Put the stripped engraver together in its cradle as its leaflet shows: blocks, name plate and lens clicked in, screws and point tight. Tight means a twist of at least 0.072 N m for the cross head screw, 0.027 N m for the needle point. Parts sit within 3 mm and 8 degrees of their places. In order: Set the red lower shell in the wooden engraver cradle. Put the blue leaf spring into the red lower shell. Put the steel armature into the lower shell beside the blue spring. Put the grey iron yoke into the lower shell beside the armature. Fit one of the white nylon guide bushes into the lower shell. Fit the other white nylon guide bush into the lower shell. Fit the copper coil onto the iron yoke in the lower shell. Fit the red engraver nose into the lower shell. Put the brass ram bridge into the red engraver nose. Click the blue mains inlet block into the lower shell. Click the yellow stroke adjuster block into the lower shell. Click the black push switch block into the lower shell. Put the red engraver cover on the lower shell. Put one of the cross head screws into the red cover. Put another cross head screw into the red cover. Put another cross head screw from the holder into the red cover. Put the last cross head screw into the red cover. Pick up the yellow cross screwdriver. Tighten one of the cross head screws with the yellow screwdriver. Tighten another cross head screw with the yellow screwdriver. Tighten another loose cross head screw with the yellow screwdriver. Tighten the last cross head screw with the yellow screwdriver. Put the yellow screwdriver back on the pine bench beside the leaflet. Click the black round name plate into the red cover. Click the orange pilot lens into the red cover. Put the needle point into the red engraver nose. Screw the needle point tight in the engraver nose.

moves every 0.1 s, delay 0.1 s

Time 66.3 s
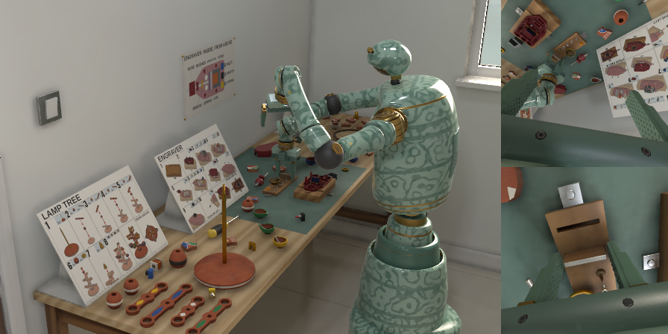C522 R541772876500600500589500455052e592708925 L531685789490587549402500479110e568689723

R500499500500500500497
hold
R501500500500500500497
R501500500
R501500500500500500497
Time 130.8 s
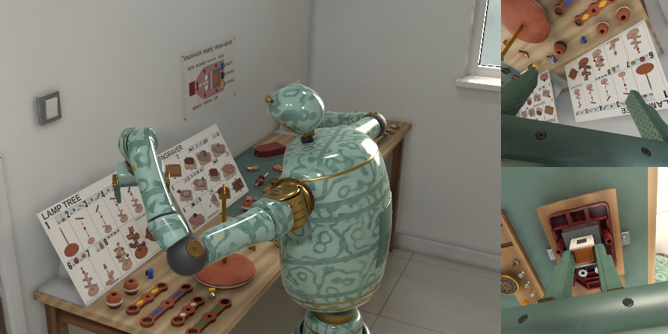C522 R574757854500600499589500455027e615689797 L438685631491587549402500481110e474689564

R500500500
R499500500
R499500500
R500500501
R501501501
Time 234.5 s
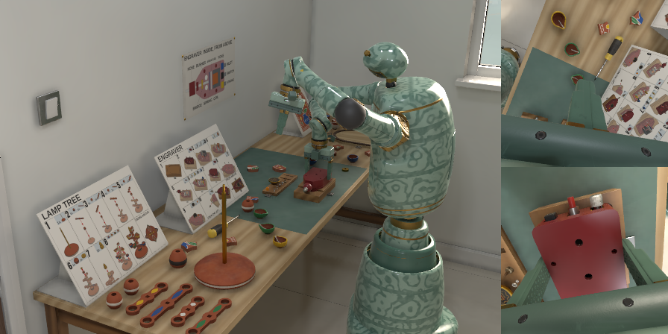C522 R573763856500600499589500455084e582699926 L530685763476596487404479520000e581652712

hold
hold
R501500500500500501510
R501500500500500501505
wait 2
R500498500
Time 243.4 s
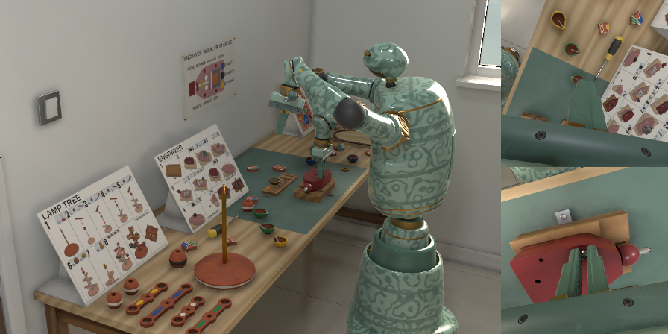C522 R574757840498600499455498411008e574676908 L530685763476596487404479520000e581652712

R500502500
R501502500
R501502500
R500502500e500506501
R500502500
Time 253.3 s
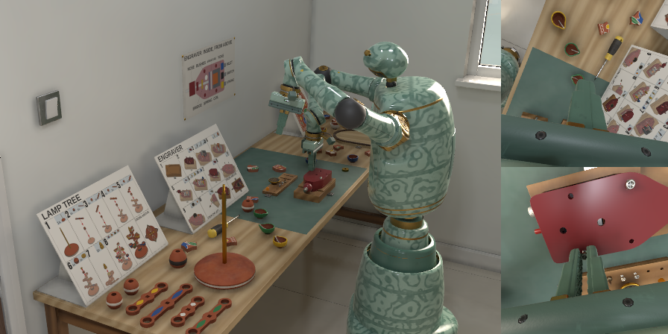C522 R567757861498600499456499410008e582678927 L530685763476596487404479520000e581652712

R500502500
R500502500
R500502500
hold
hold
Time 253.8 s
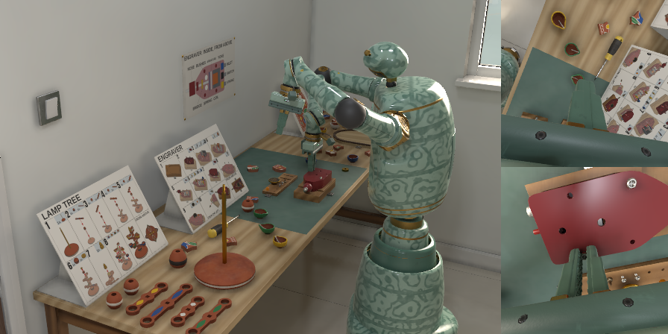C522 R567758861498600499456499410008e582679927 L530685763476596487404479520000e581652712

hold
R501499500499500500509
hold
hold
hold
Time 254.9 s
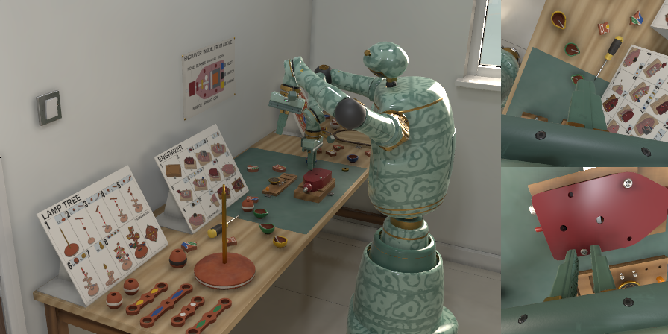C522 R567753861498600499456498410017e582675928 L530685763476596487404479520000e581652712

hold
R500499500
hold
R500499500
R491498497
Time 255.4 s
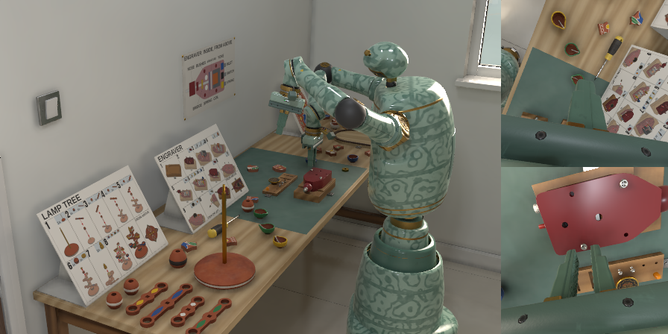C522 R567752860498600499456498410017e583674928 L530685763476596487404479520000e581652712

R477498494
R465499492501500500500
R457500491501501500500
R454502490
R453505489500500500500
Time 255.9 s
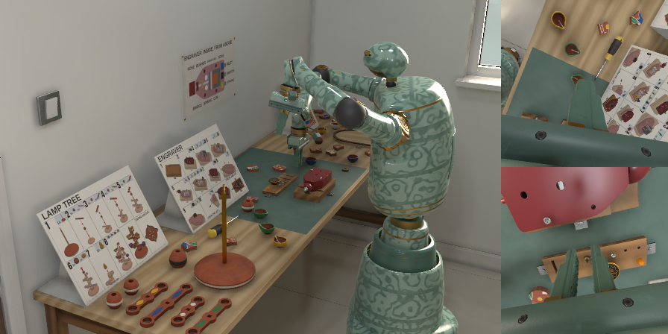C522 R550752857499600500455499411017e579675921 L530685763476596487404479520000e581652712

R462516492
R476529494500500500500
R488534497
R496532499
R500527500
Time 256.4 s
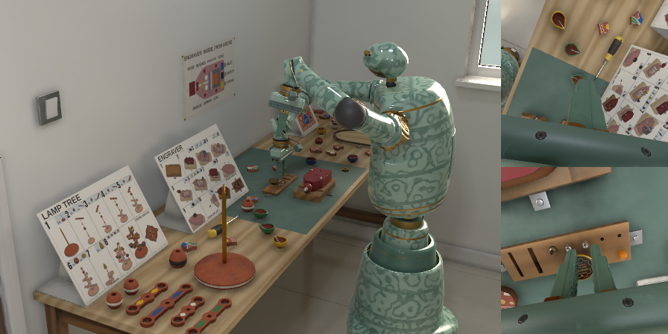C522 R535766854501600500455500410017e574688910 L530685763476596487404479520000e581652712

R501521500
R500512500
hold
R501500500
hold
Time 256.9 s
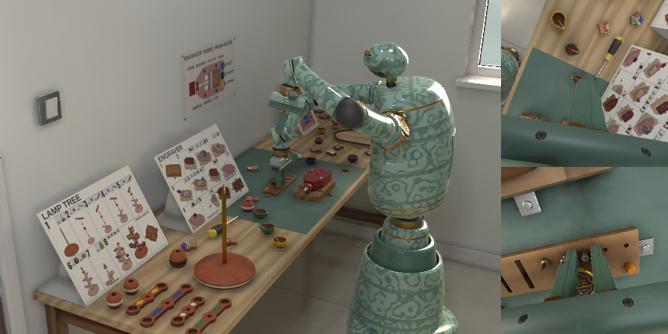C522 R535772854500600500455500410017e574692909 L530685763476596487404479520000e581652712

R500500500500500500497
R500500500
R501499500500500500497
hold
R500499500500500500497
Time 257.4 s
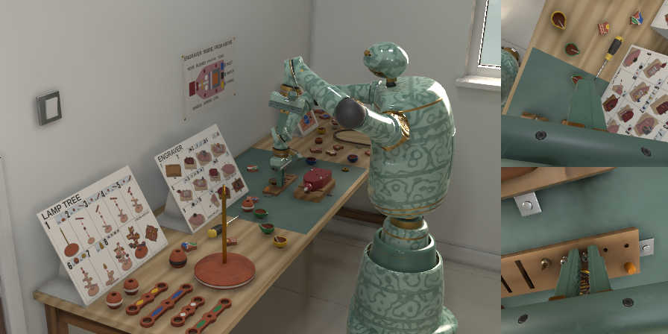C522 R535772854500600500455500411011e574692909 L530685763476596487404479520000e581652712

hold
hold
R501493500
R501485500500500501497
R501475500500500501507
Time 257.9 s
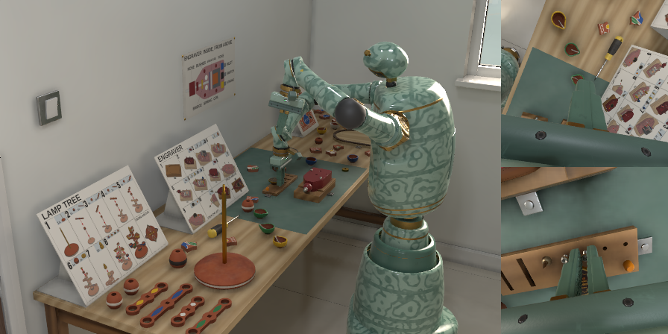C522 R535769854500600500455500410008e574690910 L530685763476596487404479520000e581652712

R501467500
R506461499
R513458497
R525467494
R537482491501500500500
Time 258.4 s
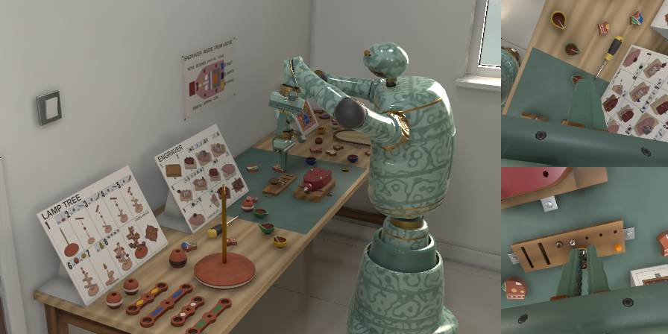C522 R541750852499600500455499410008e575677913 L530685763476596487404479520000e581652712

R542495490
R540504490
R534511491
R526513493
R516509496
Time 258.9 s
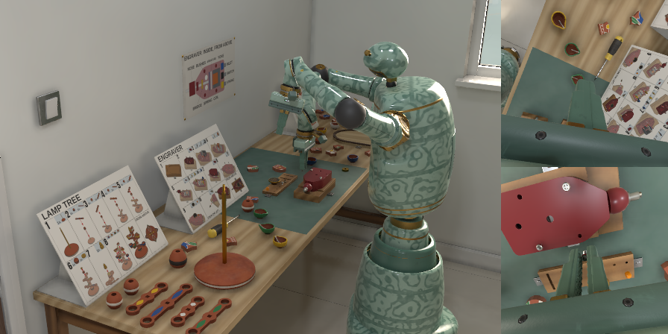C522 R559751847498600501455500411008e576673913 L530685763476596487404479520000e581652712

R507504499
hold
hold
hold
R500501500501500500500
R500502500501501499500
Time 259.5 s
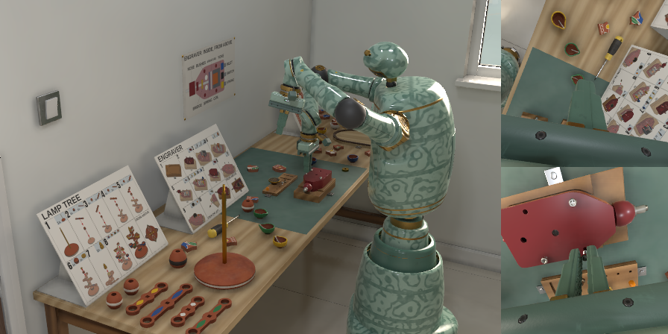C522 R561753847499600501455500411008e575674912 L530685763476596487404479520000e581652712

R500503499501501499500
R501503500
R501502500
R500502500
R500502500
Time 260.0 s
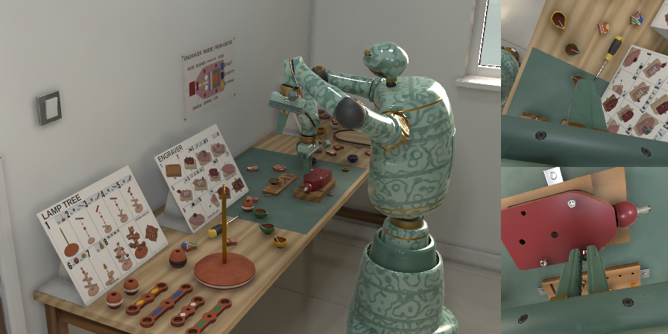C522 R561755847500600502455502411008e575675912 L530685763476596487404479520000e581652712

R500502500
R501502500
R501503500
hold
R500502500
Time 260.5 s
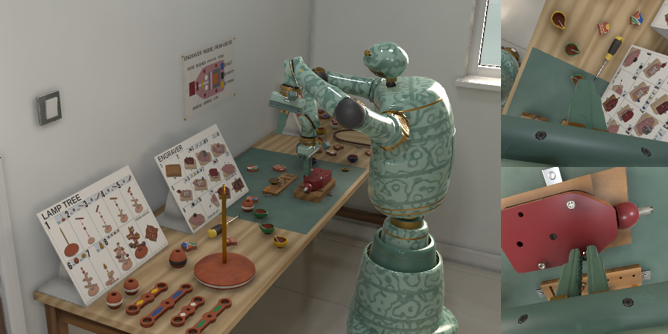C522 R561756847500600502455502411008e575676911 L530685763476596487404479520000e581652712

R500502500
R500503500
R501503500
R501502500
R500500500
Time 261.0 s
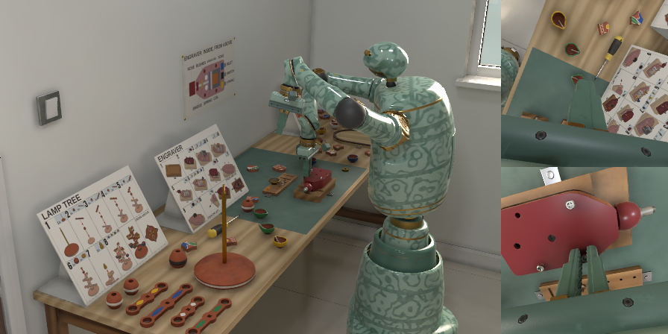C522 R561758847499600502455501411008e575677911 L530685763476596487404479520000e581652712

hold
hold
R501500500
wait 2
R501500500500500500510
R501500500500500500509
hold
R500499500
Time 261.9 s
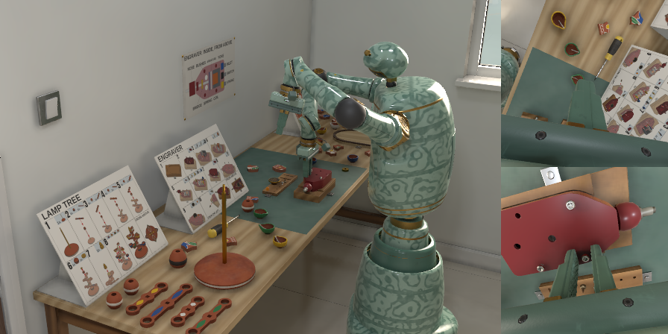C522 R561758847500600502455502411017e575677911 L530685763476596487404479520000e581652712

hold
R500496500
R501493500
R501487500
R500482500
R500487500
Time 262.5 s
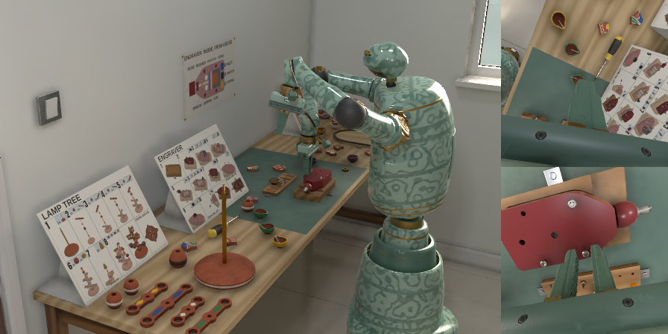C522 R561753847499600502455501411017e575673912 L530685763476596487404479520000e581652712

R501495500
hold
hold
R486500508
R471500516
R461501522
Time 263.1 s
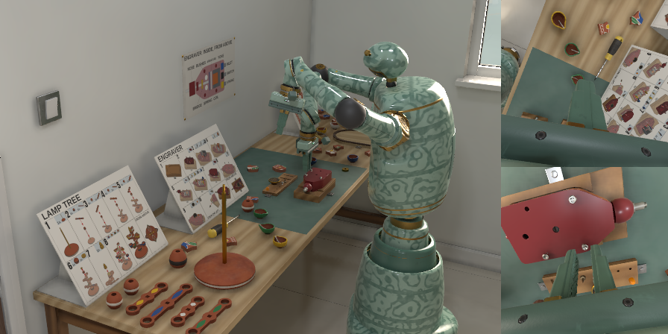C522 R559751848499600502455501411017e576673913 L530685762476596487404479520000e581652712

R457504524499500500500
R463516520
R473529515499499500500
R486535508
R495534503
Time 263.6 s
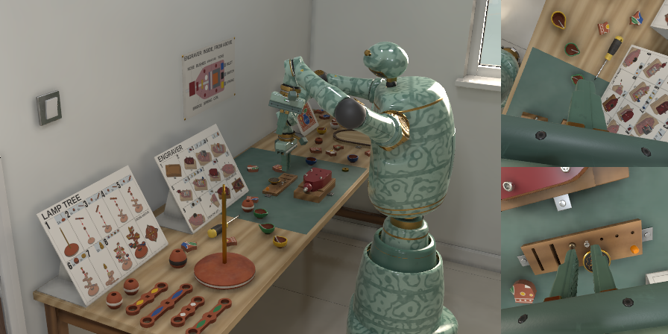C522 R539760859501600500455501411017e576684916 L530685763476596487404479520000e581652712

R500528500
R501521499
R500511499
hold
hold
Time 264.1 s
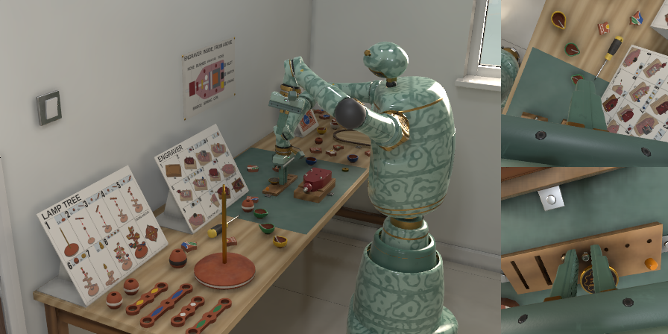C522 R538772860501600500455501411017e575691914 L530685763476596487404479520000e581652712

R501499500
R501500500500500501497
hold
R501499500500500500497
hold
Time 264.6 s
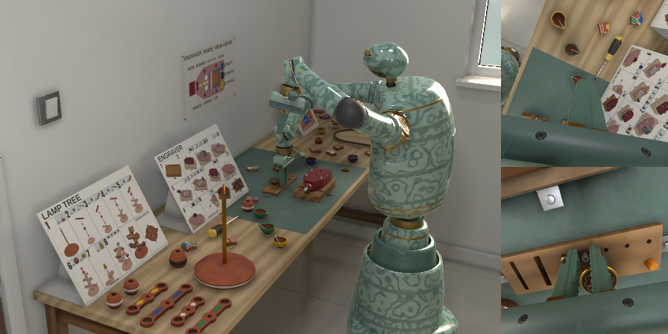C522 R538772860500600500455500410011e576691915 L530685763476596487404479520000e581652712

R500499500500500500497
hold
R500500500500500500497
hold
R501498500
R501490500
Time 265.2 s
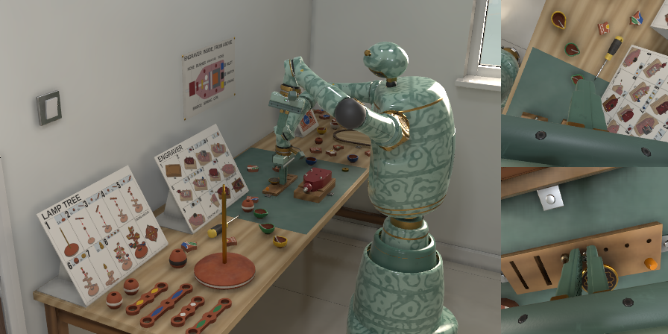C522 R538772860500600500455500410008e576691915 L530685763476596487404479520000e581652712

R500480500
R501469500
R505462500
R515459498
R527462496
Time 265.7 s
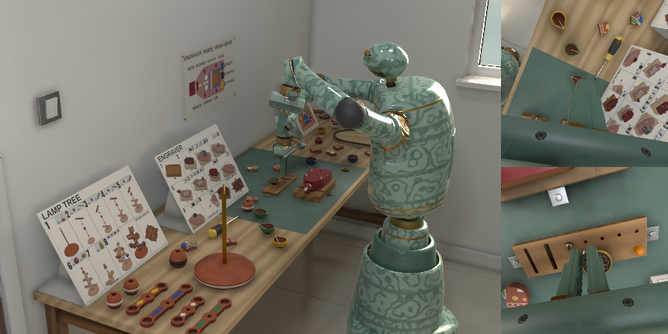C522 R540757859499600500455500411008e577679918 L530685763476596487404479520000e581652712

R539474494500501500500
R548487493
R552496493
R552501492
R549505493e500497498
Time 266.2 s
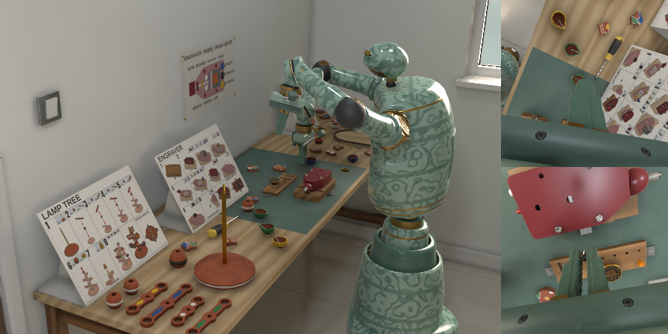C522 R560748856499600500455499411008e580670921 L530685763476596487404479520000e581652712

R544508493e498500497
R536512495e496504493
R527513496e495508492
R515509498
hold
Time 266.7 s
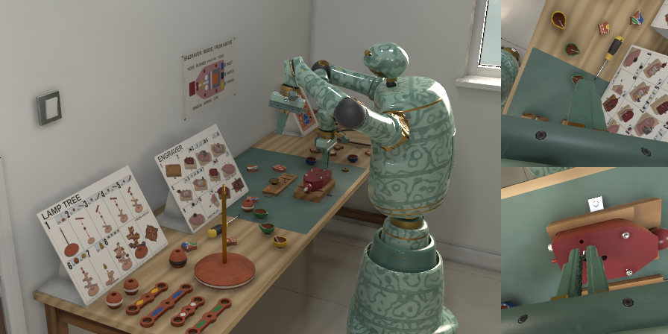C522 R581753853499600500455500411008e579671919 L530685763476596487404479520000e581652712

R502499500500500500500
R501499500
hold
hold
R501501500502500499500
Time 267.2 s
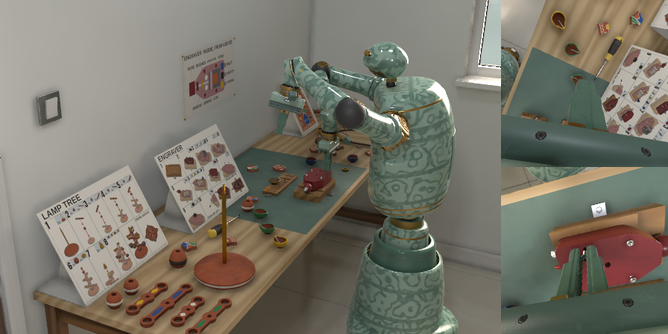C522 R582753853499600500455500411008e578671919 L530685763476596487404479520000e581652712

R501501499503499499500
R500501499
R500502500501500500500
R501502500
R501502500
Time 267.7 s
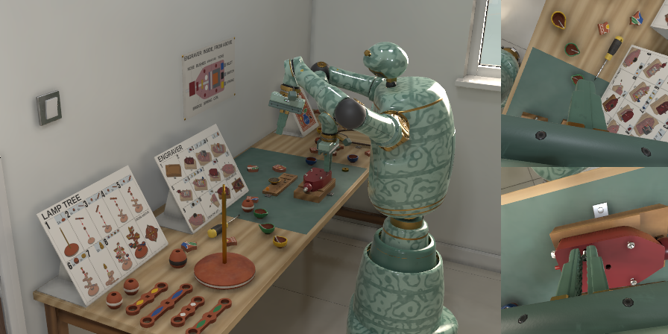C522 R582754852500600504455503411008e577671916 L530685763476596487404479520000e581652712

R500502500
R500503500
R500503500
R501502500
R501502500
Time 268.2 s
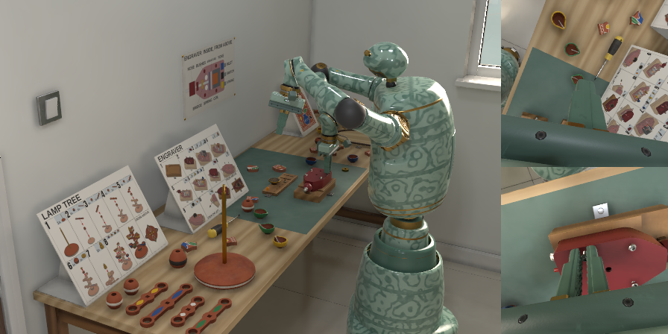C522 R582756852500600504455503411008e577672916 L530685763476596487404479520000e581652712

R501502500
R500502500
R500502500
R500503500
R501503500
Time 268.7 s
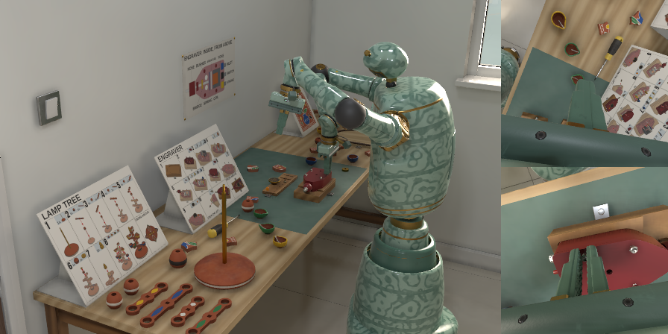C522 R582757852500600504455503411008e577673916 L530685763476596487404479520000e581652712

R501502500
R500500500
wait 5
R501500500500500500509
hold
hold
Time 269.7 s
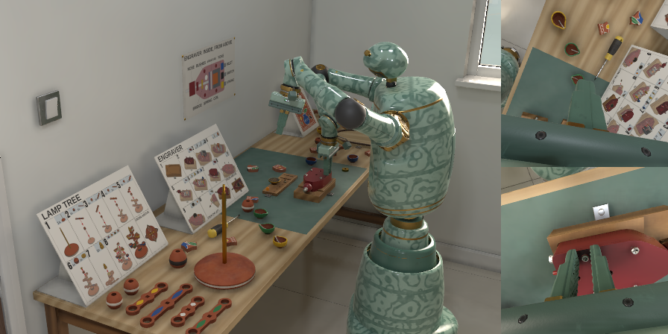C522 R582758852500600504455503411017e577674916 L530685763476596487404479520000e581652712

hold
R500499500
R500496500
R500492500
R501486500
R501483500
R501488500
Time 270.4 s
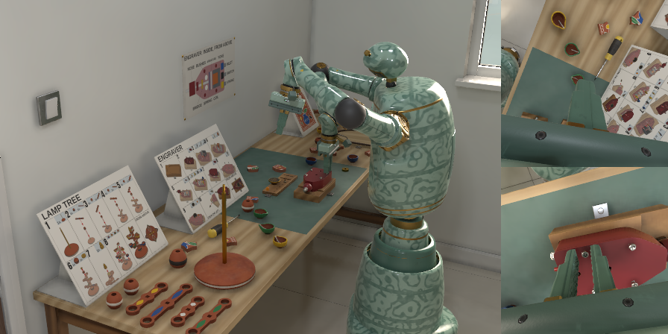C522 R582755852500600504455503411017e577671916 L530685763476596487404479520000e581652712

hold
R500499500
hold
R500498502500499500500 L499501500500498500540
R498488509501495500500 L491512501503490501540
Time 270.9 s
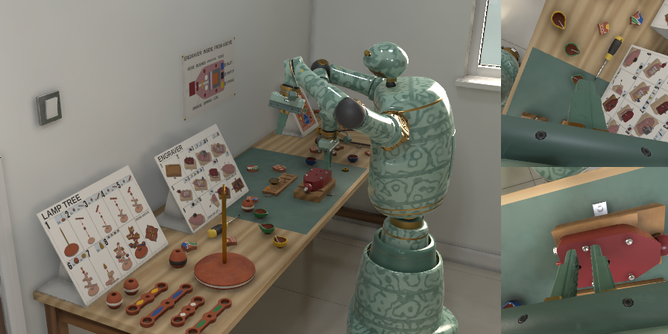C522 R582752852500600504455503411017e578668916 L530685763476596487404479520000e581652712

R496476518501490501500 L481524501505480502540
R493468527502484501500 L477529501507473502518
R492465534503479501500 L477529502508469502500
R491465538503474501500 L479527502508468502500
R491466539504471500500e531494537 L481525502507467502500
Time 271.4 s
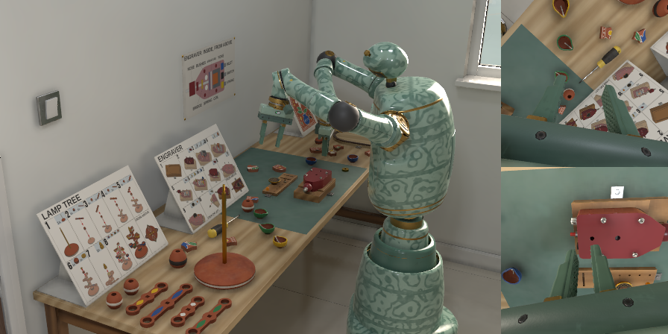C522 R579737865497600506482505402017e590660932 L519698763480597488406478474046e575656716

R491467540505470500500e531497532 L482523501507467502500
R490468539506469500500e530497528 L482522501507466503500
R490469538507468500500e528499523 L483522501507466503500
R491468538507468499500e527501521 L484521501506467502500
R491469538507468498500 L484521501506467502500
